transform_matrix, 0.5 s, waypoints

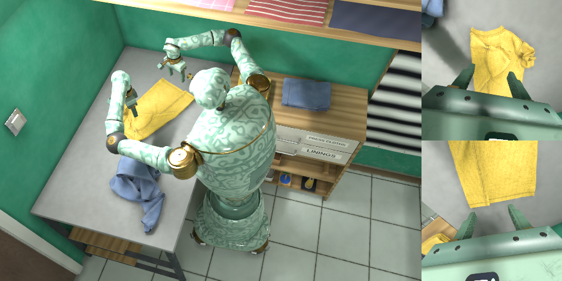R 551 -192 145, 0 0 -100, 100 5 0, 70. L 565 115 163, -1 -1 -100, 95 -31 -1, 72. Base. Camera -426 648 1501, 36 -40 -84, -77 -64 -2
right matrix: -0.051 0.999 0.004 0.551 0.999 0.051 0.002 -0.192 0.002 0.004 -1.000 0.145; gripper: 0.070
left matrix: 0.310 0.951 -0.011 0.565 0.951 -0.310 -0.007 0.115 -0.010 -0.009 -1.000 0.163; gripper: 0.072
base: 0.000 0.000 0.000

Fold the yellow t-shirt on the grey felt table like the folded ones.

right matrix: -0.011 1.000 0.004 0.527 1.000 0.011 0.001 -0.210 0.001 0.004 -1.000 0.086; gripper: 0.043
left matrix: 0.586 0.810 -0.004 0.595 0.810 -0.586 -0.005 0.103 -0.006 -0.001 -1.000 0.092; gripper: 0.047
